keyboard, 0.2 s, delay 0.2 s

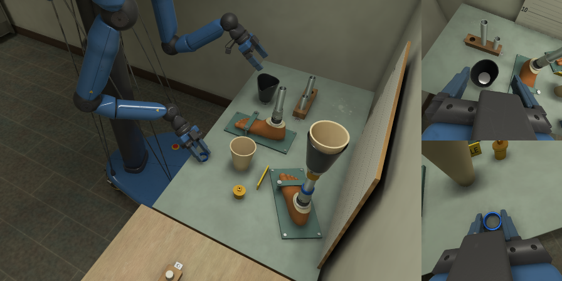R -32 1024 851, 60 64 -48, -63 1 -78, 39. L 227 806 1214, 67 70 -23, -32 0 -95, 94. Base. Camera 1044, 0 74 67, 100 0 0

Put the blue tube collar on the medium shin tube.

R> d13 r30 w4 q2 x39
